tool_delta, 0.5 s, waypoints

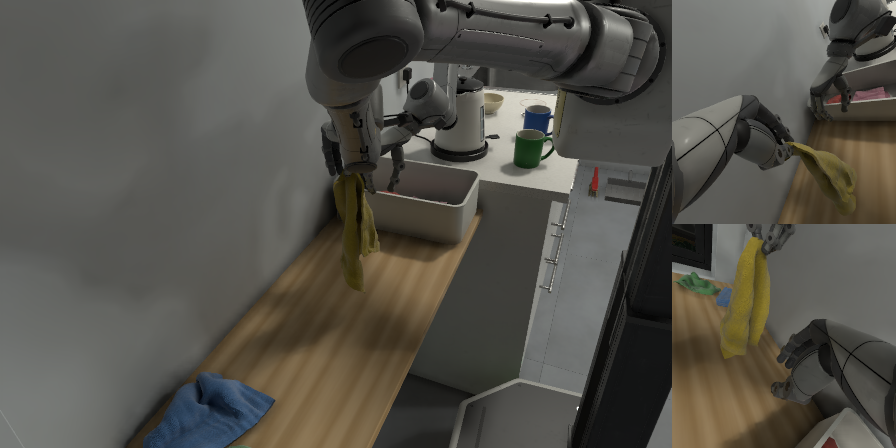R 72 604 1097, -9 97 -22, -96 -14 -26, 32, tips 15 27 134, 25 74 135, 6 75 136, -11 75 131. L -9 472 938, -6 98 17, 30 18 -94, 0, tips 18 -47 132, 25 -62 136, 6 -60 134, -11 -55 131. Camera 818, -3 54 84, 100 6 0

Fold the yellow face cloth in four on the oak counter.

R498521489503532504501t501500500i500501500m500501500r500500500 L500496480500500500500t503474486i496519492m500508496
